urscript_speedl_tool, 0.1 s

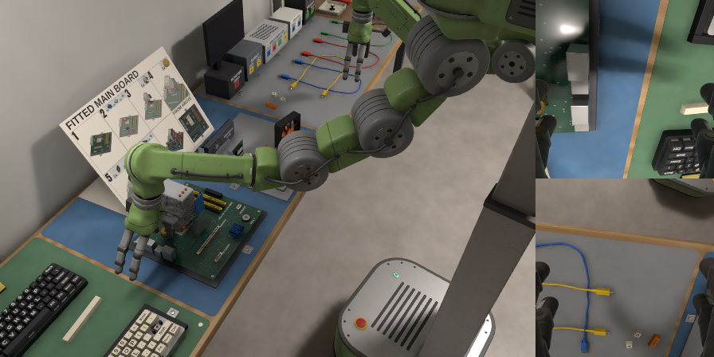R 265 770 1321, 0 100 0, -32 0 -95, 126, tips 18 -74 147, 18 74 147, -18 74 147, -18 -74 147. L -296 863 670, -20 97 -11, -36 -18 -91, 126, tips 19 74 146, 18 -75 146, -18 -74 146, -18 73 147. Base. Camera 930, -1 69 72, 100 2 0

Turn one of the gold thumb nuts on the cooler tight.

speedl(in_tool([0.000, 0.000, 0.000, 0.00, 0.00, 0.00]), a=5) # right
rq_move(0) # right
set_thumb([0.000, 0.000, 0.000]) # right
set_index([0.000, 0.000, 0.000]) # right
set_middle([0.000, 0.000, 0.000]) # right
set_ring([0.000, 0.000, 0.000]) # right
speedl(in_tool([-0.107, -0.015, 0.014, 0.00, 0.00, 0.00]), a=5) # left
rq_move(0) # left
set_thumb([0.000, 0.000, 0.000]) # left
set_index([0.000, 0.000, 0.000]) # left
set_middle([0.000, 0.000, 0.000]) # left
set_ring([0.000, 0.000, 0.000]) # left
set_base([-0.003, -0.001, 0.02])
